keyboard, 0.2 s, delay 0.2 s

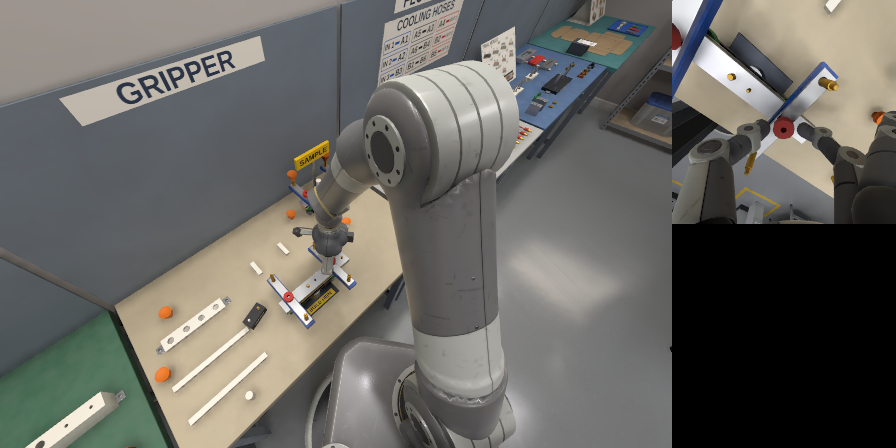R -15 740 410, 1 100 0, 14 0 99, 36, tips 0 -31 176, 30 124 158, 0 28 177, -30 123 158. Base. Camera 1725, 0 80 59, 100 0 0

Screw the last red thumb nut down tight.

> q24
